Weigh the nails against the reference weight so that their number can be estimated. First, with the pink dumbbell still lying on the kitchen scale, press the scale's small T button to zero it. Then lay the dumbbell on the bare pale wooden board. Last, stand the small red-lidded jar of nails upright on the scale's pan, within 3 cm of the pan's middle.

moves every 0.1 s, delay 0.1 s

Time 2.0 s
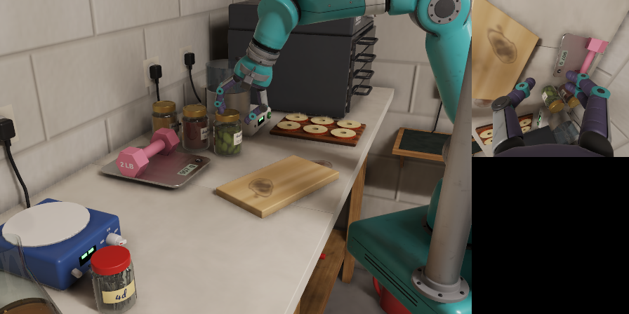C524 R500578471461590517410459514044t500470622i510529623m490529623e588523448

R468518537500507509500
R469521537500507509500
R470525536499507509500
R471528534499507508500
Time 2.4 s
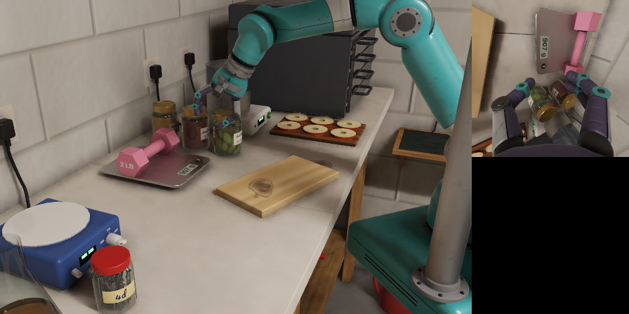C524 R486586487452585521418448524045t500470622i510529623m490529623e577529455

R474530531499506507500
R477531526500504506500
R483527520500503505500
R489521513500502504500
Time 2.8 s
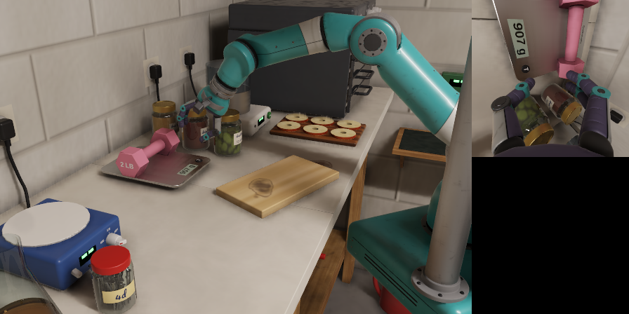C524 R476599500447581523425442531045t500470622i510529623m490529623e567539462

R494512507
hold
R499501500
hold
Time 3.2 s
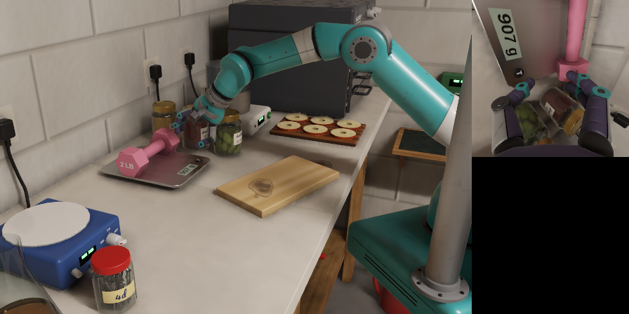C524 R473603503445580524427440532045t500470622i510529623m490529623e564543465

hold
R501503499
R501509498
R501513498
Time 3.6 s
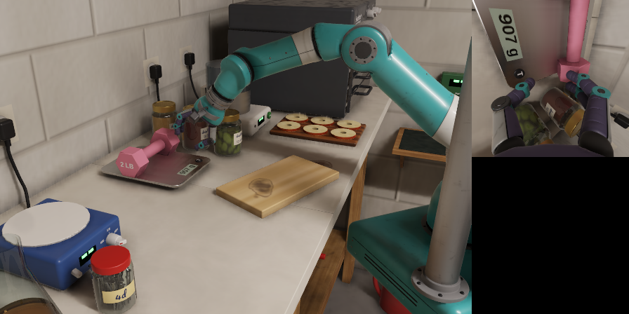C524 R474604502445580524427440532045t500470622i510529623m490529623e564543465

R501515498
R501513499
R500509500
R500506500
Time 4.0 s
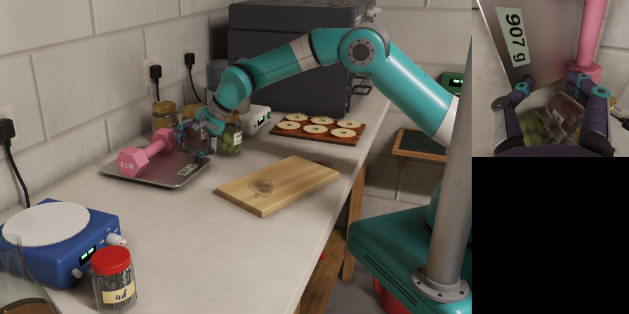C524 R474610502445580524427440532044t500470622i510529623m490529623e563544465

Rt500498501
hold
Rt500496501
Rt500495501
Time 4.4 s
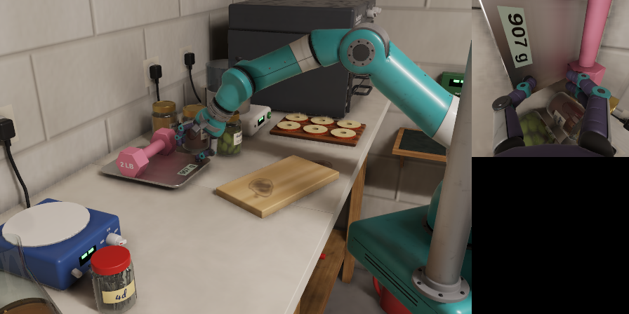C524 R474610501445580524427440532042t500473622i510529623m490529623e563544465

R499498501t500494501
R499492501
R498483500t500494501
R496473499500500501500t500498500
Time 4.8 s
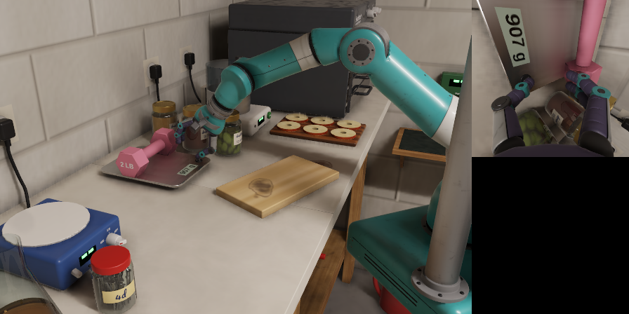C524 R474608502445580524427440532047t500468622i510529623m490529623e563544465

R486471495501500503500t500501500
R474475491503500505500t500502499
R468482488503501507500t500502500
R468487488503501507500
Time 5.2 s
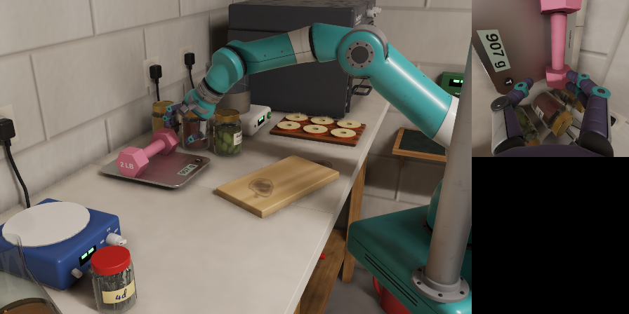C524 R466597499441576526430435530046t500468622i510529623m490529623e562544463

R473491490502500506500t500501500
R481495494502500504500
R489497496501500503500
hold
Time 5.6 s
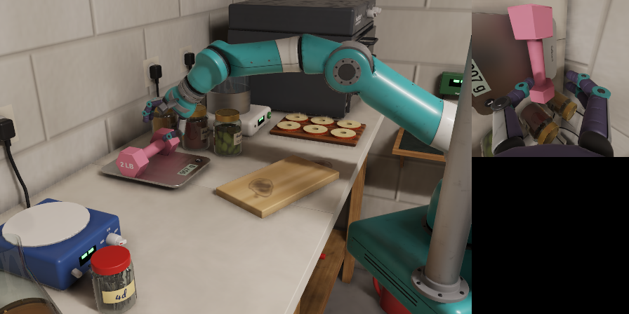C524 R456594495436571529435430529045t500469622i510529623m490529623e556552461

hold
hold
hold
R500509501t500501500
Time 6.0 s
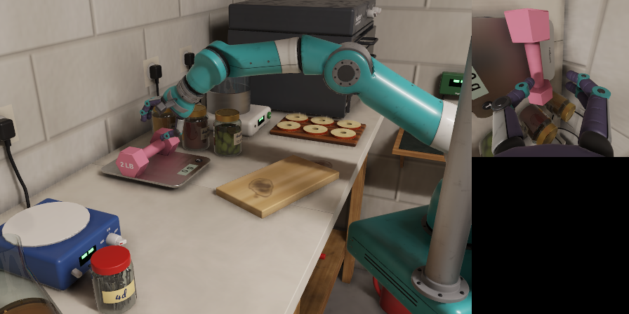C524 R455593495435571529436429529045t500469622i510529623m490529623e555552461

R499518502t500506499i500496500m500496500
R495528503t500503500i500498500m500498500
R491533504t500508499i500494500m500494500
R489528505t500500501i500500501m500500501
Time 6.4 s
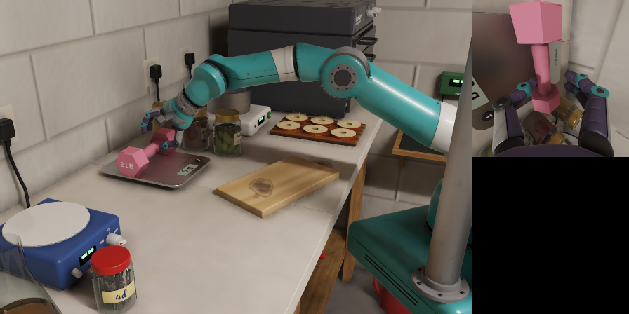C524 R454602496435571529435429529040t500473622i510527623m490527623e554554461

R490519505t500499500
R494509503i500501500m500501500
Rt500504500i500495500m500495500
R500500500
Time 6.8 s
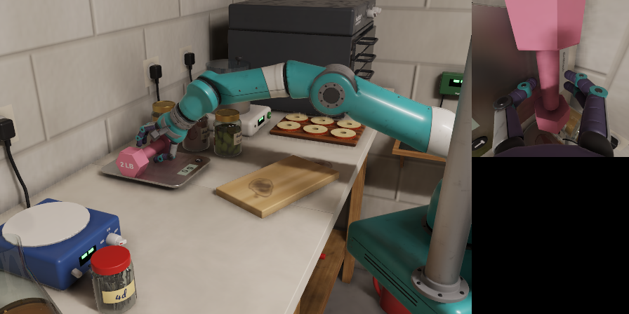C524 R450609497435571529435429529039t500473622i510526623m490526623e550563463

R500501500i500495500m500495500
R499502501t500505500i500495500m500495500
Rt500505500i500495500m500495500
R500501500t500505500i500495500m500495500
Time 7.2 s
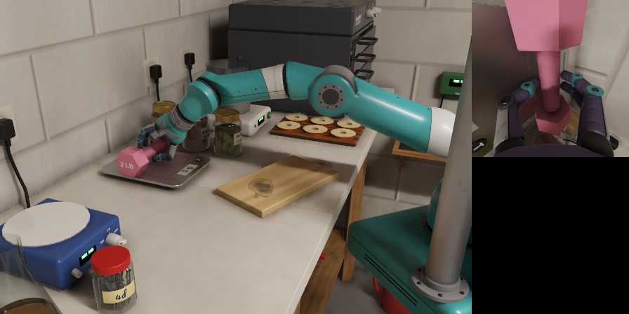C524 R450610498435571529435429529027t500479622i510520623m490520623e550564463

Rt500499500i500495500m500495500
Rt500505498i500495498m500495498
Rt500517493i500487495m500487495
R501499500t500527487i500480491m500480491
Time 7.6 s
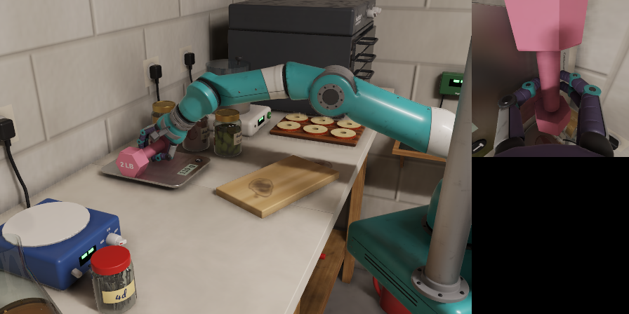C524 R450610498435571529436429529023t500481622i510518623m490518623e550564463

R502494499t500529485i500477490m500477490
R504487499m500477490
R505478498
R507473497
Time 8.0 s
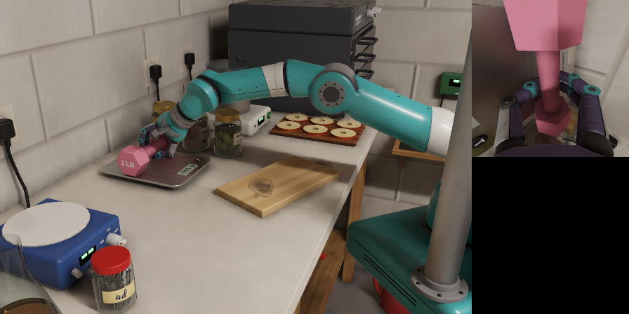C524 R450608497435571528435429529020t500482622i510516623m490516623e550563463

R507473497
R505479498
R503488499
hold
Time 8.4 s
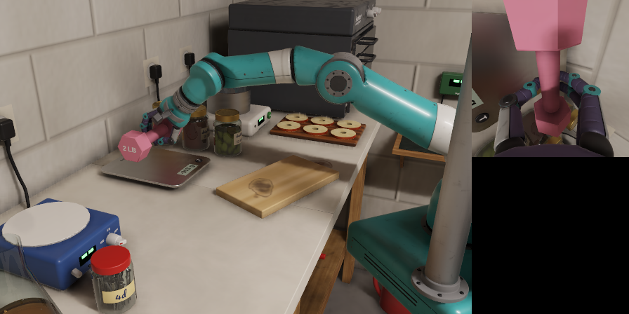C524 R452599496435571529435429529020t500482622i510516623m490516623e552557462

hold
hold
hold
R502497499
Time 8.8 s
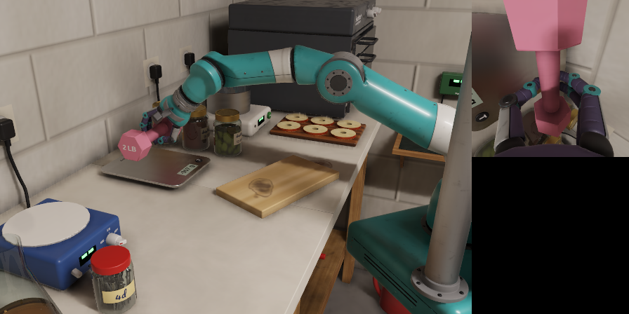C524 R452599496435571529435429529020t500482622i510516623m490516623e553557462

hold
R502496500
hold
hold
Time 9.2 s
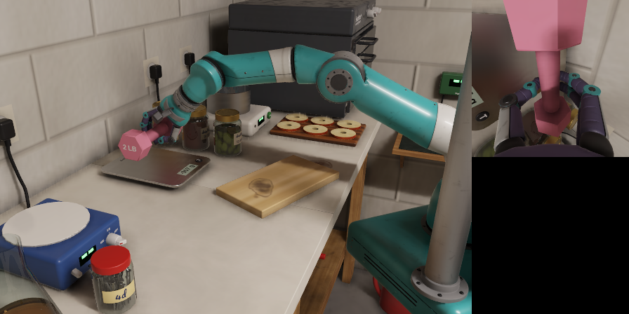C524 R453599496435571529435429529020t500482622i510516623m490516623e553557462

hold
R509497496500501500500
R519497492500503500500
R531495487500505500500
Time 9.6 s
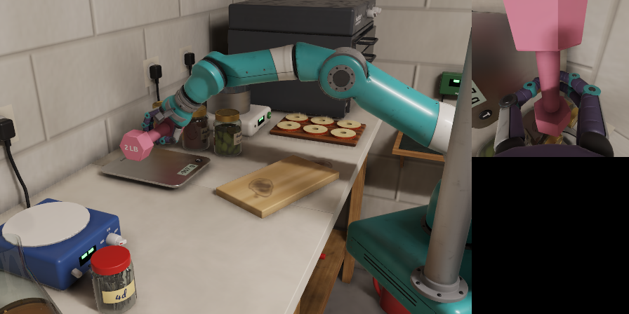C524 R455599496436571529436429530020t500482622i510516623m490516623e554555461

R541495483500506499500
R548496481500508499500
R552496480499509499500
R553496479499508499500
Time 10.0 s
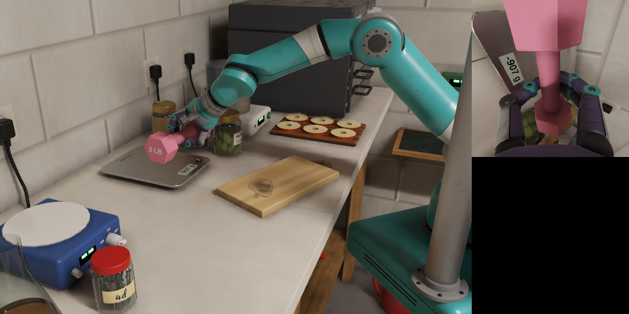C524 R472598489439571536439429536020t500482622i510516623m490516623e566538455

R553496479500508499500
R552496479500509499500
R552496479500509499500
R552497479500509499500
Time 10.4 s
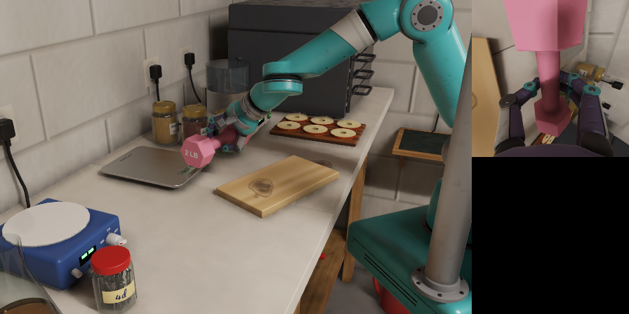C524 R495597480444571542443430543020t500482622i510516623m490516623e582526449

R553498480499509499500
R551503480499509499500
R547510482500509499500
R531521488500506499500
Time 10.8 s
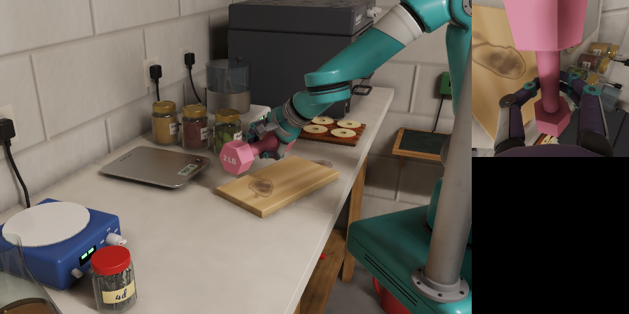C524 R517598471450572548449430550020t500482622i510516623m490516623e598520444

R513529495
R503525499
R501515500
R502505500
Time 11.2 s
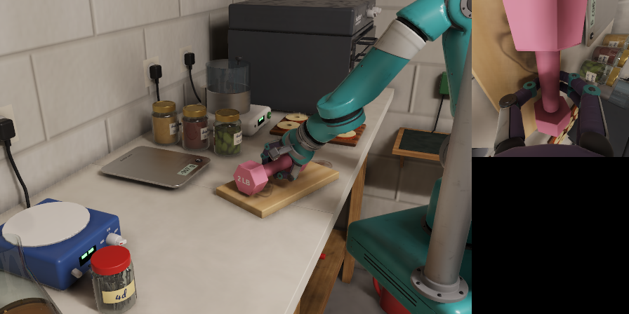C524 R522609469452572550450431552020t500482622i510516623m490516623e596520443

hold
R501499500
hold
hold
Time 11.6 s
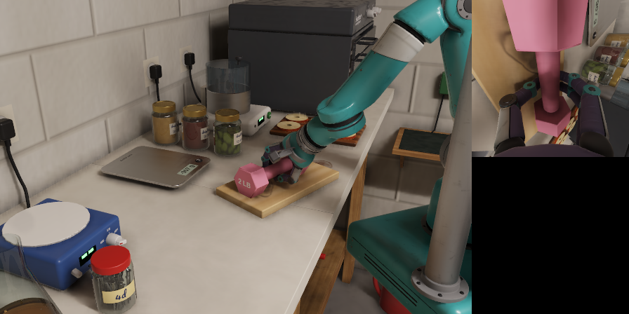C524 R522610470452572550450431552020t500482622i510516623m490516623e594520443

R500500500t500522490i500484494m500484494
R500499501t500508497i500494498m500494498
R500498500t500499500i500501500m500501500
R500497500t500498500i500502500m500502500
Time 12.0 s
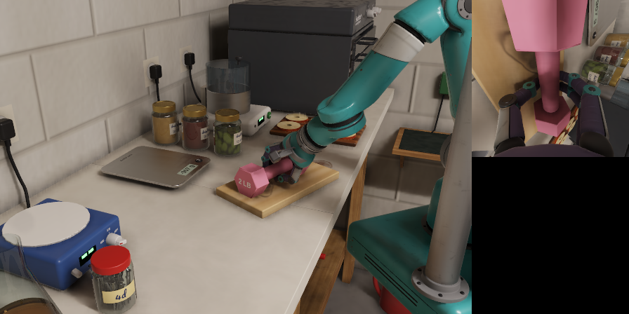C524 R522610470452572550450431552021t500480622i510516623m490516623e594520443

Rt500498500i500504500m500504500
Rt500498499i500505500m500505500
Rt500494499i500508500m500508500
Rt500494499i500507500m500507500
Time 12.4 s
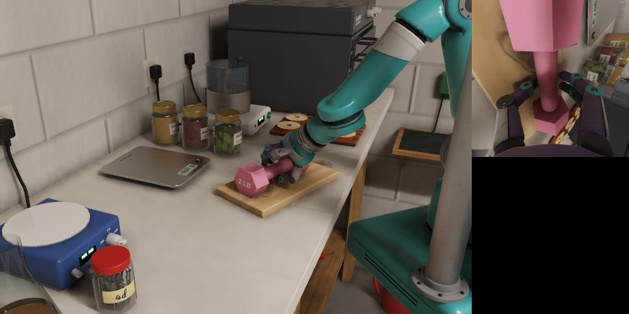C524 R522609470452572550450431552030t500476622i510520623m490520623e595520443

hold
R502498498t500498500i500504500m500504500
R505492495
R505484488499500501500t500494500i500508500m500508500
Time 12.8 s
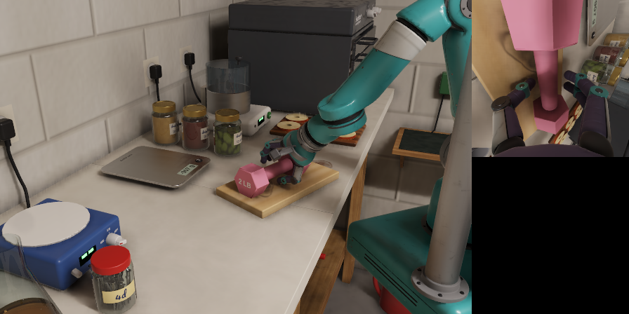C524 R523608469452572550450431552041t500471622i510527623m490527623e595520443

R501475479497501503500t500486500i500516500m500516500
R492471471494501506500t500484500i500517500m500517500
R482474464491501508500i500512500m500512500
R473481460489502509500t500494500
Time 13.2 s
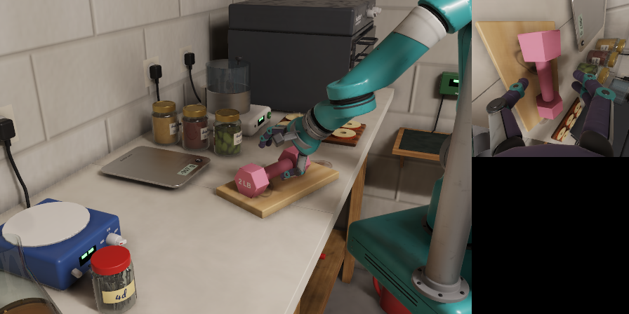C524 R521598459448572546455431557069t500458622i510541623m490541623e603518442

R469489458488502510500
R468494457486501510500
R468497457485501510500
R468499457485501509500
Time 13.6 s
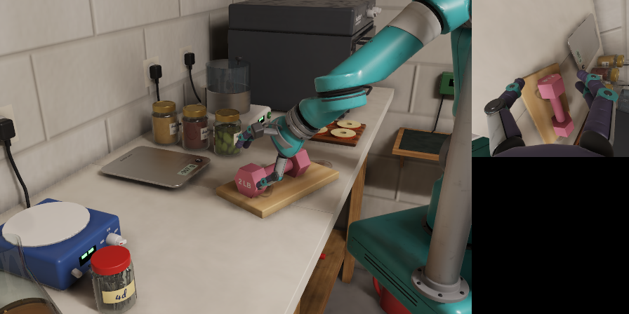C524 R508593440439572534466438571075t500455622i510544623m490544623e598520438

R467500456485501508500
R467501456484501507500
R467502457483501506500
R467501457483501505500
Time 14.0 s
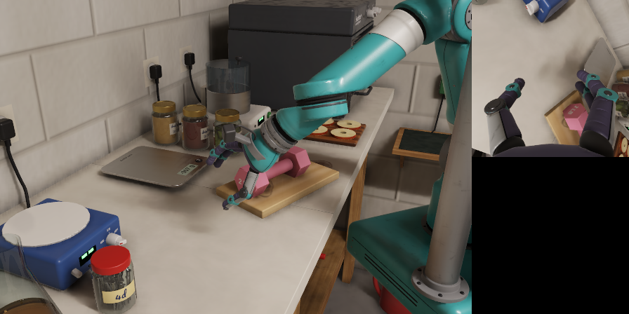C524 R494593421432571520474452584075t500455622i510544623m490544623e589523433

R468501457483501504500
R467502457482501503500
R467502457482501502500
R467502457483501502500
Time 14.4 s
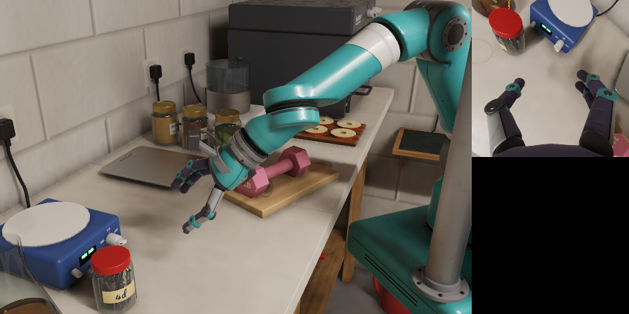C524 R480594401429571503478474594075t500455622i510544623m490544623e578530426

R469501460484501501500
R473501466485500500500
R480501475489500500500
R487501485493500500500
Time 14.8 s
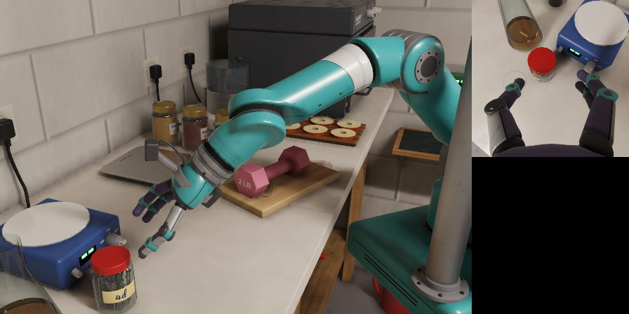C524 R468594384429570488480496598075t500455622i510544623m490544623e567540420

R494501494
hold
hold
hold
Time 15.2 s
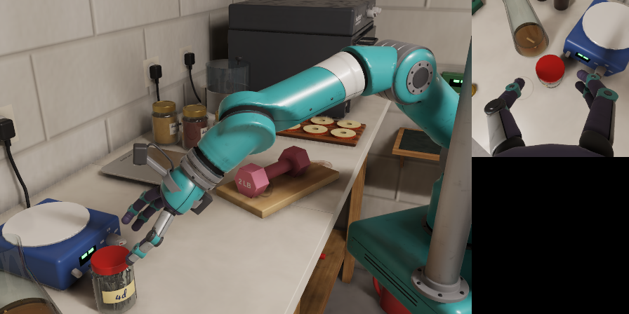C524 R466594382429569486480500598075t500455622i510544623m490544623e564544418

R500500500
R500500500
R498505500
R495513499t500501500i500499500m500499500
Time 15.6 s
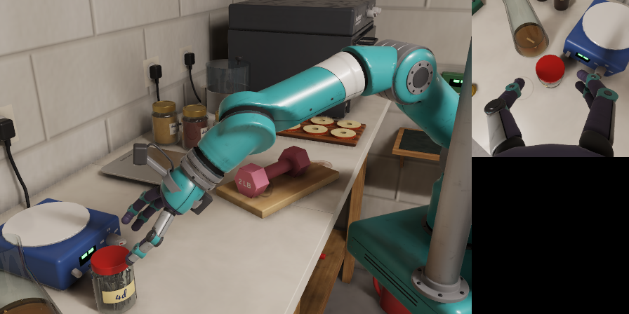C524 R466595382429569486479500598075t500455622i510544623m490544623e564544418

R491521498
R487526498
R486524498
R487517498t500502500i500497500m500497500
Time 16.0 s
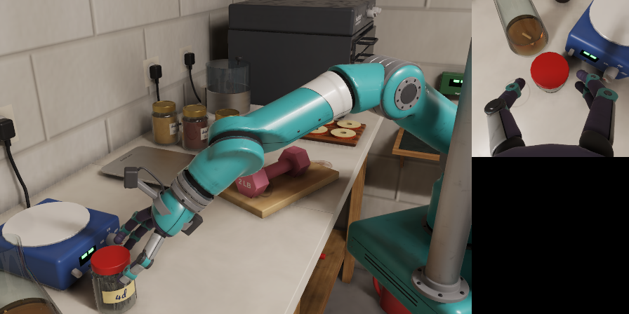C524 R461604381430570486479499598074t500455622i510544623m490544623e560550417

R492509498t500511500i500489500m500489500
R497504499t500512500i500488500m500488500
R499500500i500488500m500488500
Rt500506500i500488500m500488500
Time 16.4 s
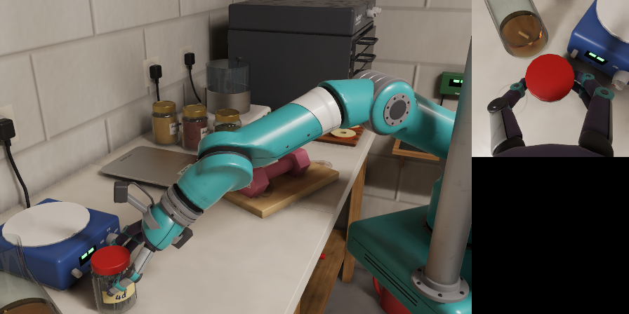C524 R458608380429569486480500598056t500464622i510535623m490535623e557555416

Rt500502500i500494499m500494499
Rt500516498i500487498m500486498
Rt500529493i500479495m500479495
Rt500530492
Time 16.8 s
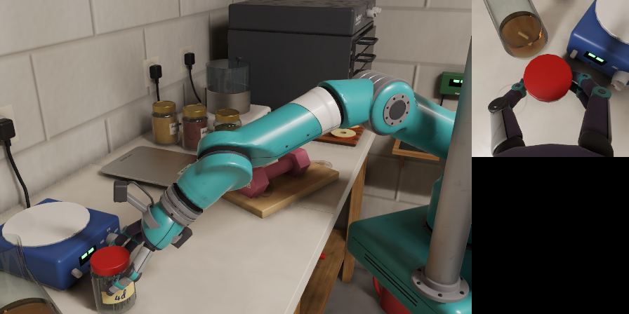C524 R458608380429569486480500598053t500464622i510531623m490531623e557555416

Rt500533490i500474493m500474493
Rm500473493
hold
R501495500
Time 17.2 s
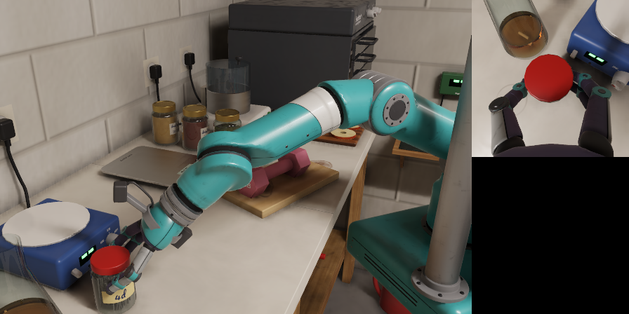C524 R458608380429569486479500598052t500465622i510531623m490532623e557556416

R501489500
R500481500
R500476500
R501477500
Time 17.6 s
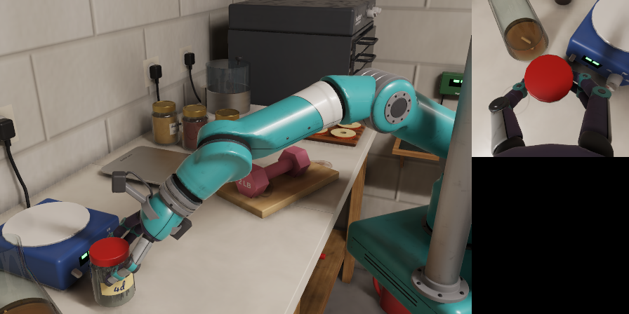C524 R458603380430569486479500598052t500465622i510531623m490532623e557555416

R501481500
R501489501
hold
R500498500
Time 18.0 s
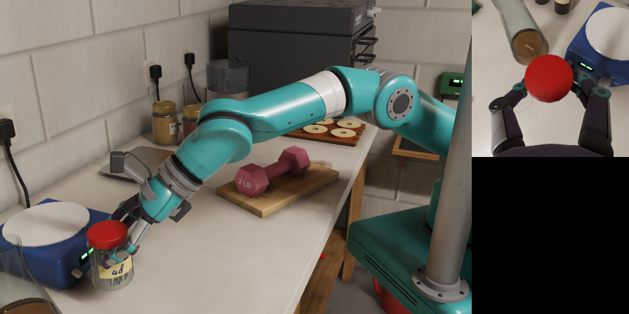C524 R459597380430569486479499598052t500465622i510531623m490532623e558553416

hold
hold
R501492505499501500500
R500485512
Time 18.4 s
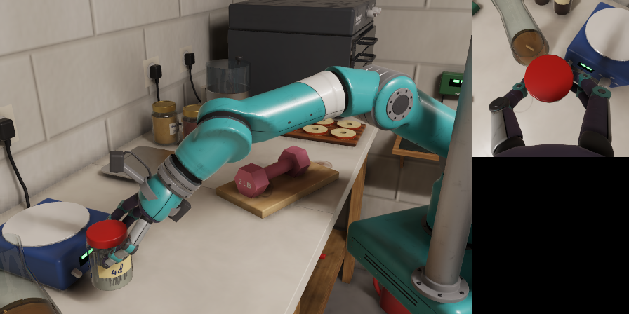C524 R458596380430569486480500598052t500465622i510531623m490532623e558554416

R499477522500503500500
R499474531500504500500
R498476541500506500500
R498483549500507500500
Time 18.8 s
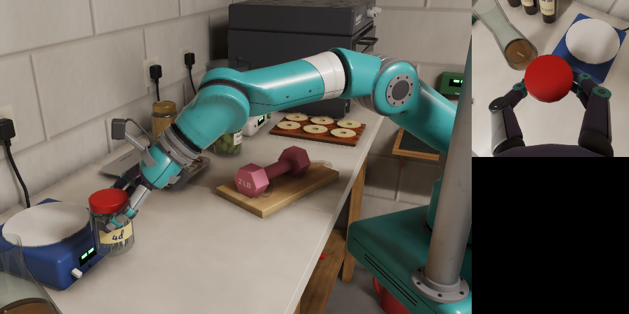C524 R458587391429569488484500599052t500465622i510531623m490531623e559549421

R498492552500507500500
R498498553500507500500
R497501553501507500500
R497501553501507500500
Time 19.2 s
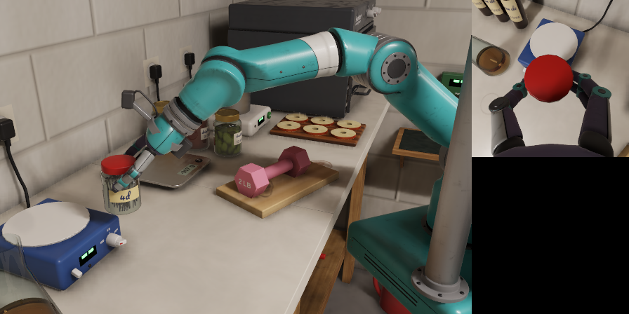C524 R456584414428569496495500600052t500465622i510531623m490532623e561543430

R498502554500508500500
R498501554500508500500
R498501553500508500500
R497501553500507500500
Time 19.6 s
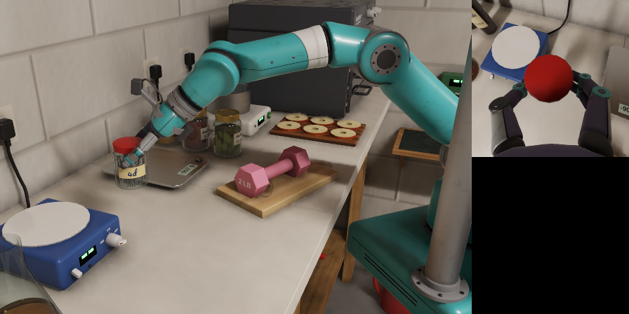C524 R455585437428570504506500600052t500465622i510531623m490532623e561541439

R497502553501507500500
R497502553501508500500
R497501553500508500500
R498501553500507500500
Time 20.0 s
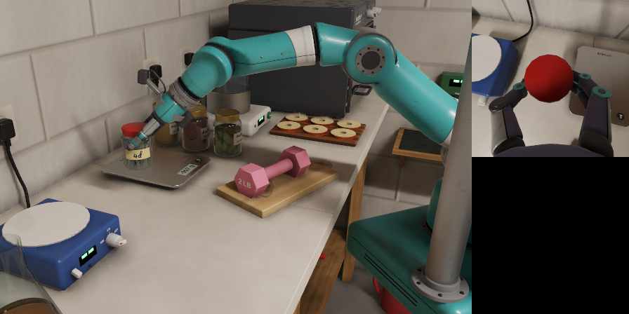C524 R453587460429570512517500599052t500465622i510531623m490532623e559543447

R498502553500507501500
R497504553500507501500
R497511550500507500500
R498518547501506500500
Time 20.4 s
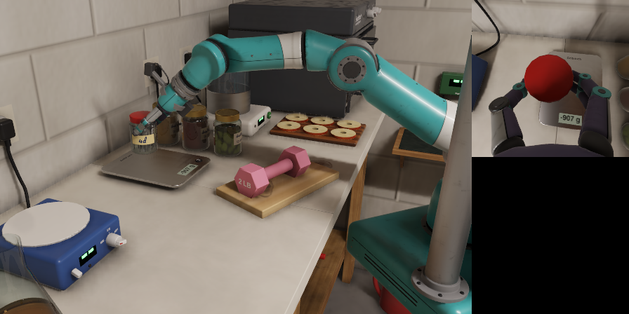C524 R452589484431570519527501596052t500465622i510531623m490532623e556550457

R499525535
R499529521
R500525510500501500500
R500517503
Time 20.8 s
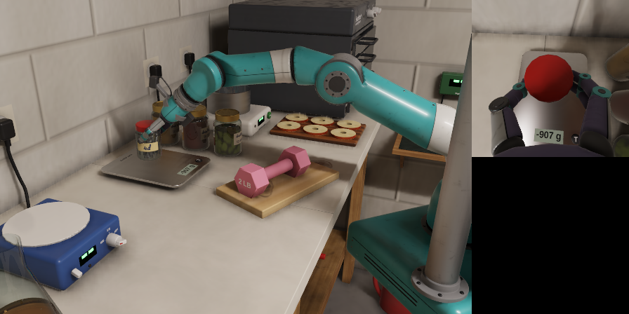C524 R451600497432570522531500595052t500465622i510531623m490532623e553558464

R501507500
hold
hold
R500500500
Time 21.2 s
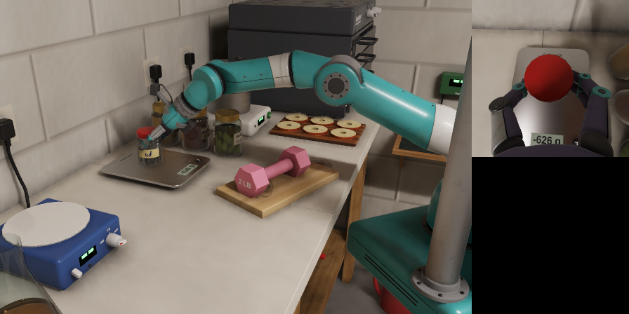C524 R451603497432570523531500595052t500465622i510531623m490532623e552559464

R500501500t500525494i500480496m500480496
Rt500509499i500493499m500493499
R500502500t500499500i500501500m500501500
Rt500498500i500502500m500502500
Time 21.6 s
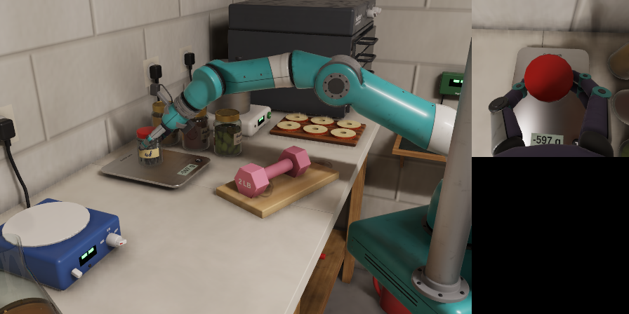C524 R451603497432569523531500595053t500465622i510532623m490532623e552559464

R500501500t500497500i500503500m500503500
R501500500t500496500i500504500m500504500
R502497499t500496500i500506500m500506500
R506493498t500490500i500512500m500512500
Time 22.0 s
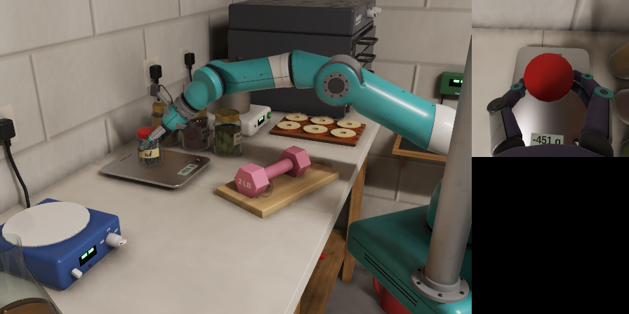C524 R451603497432570523531500595060t500461622i510535623m490536623e552559464

R511489497t500492500
R517480495
R522472493
R523468492
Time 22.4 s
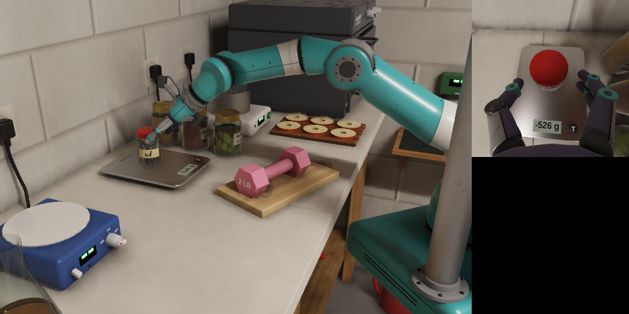C524 R457597495432569523531500595079t500453622i510546623m490546623e557551463

R521468493
R515474495
R510482497
R505491498
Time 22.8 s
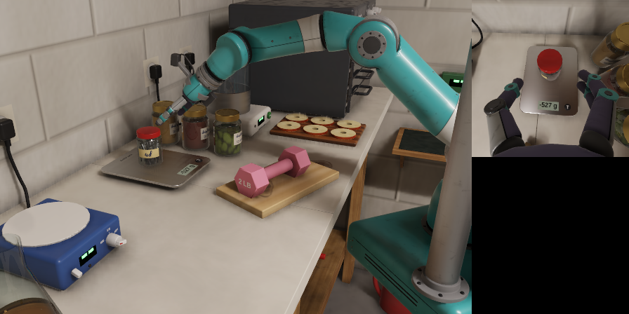C524 R465585493432569523531500595080t500452622i510546623m490547623e565540460

hold
hold
hold
hold
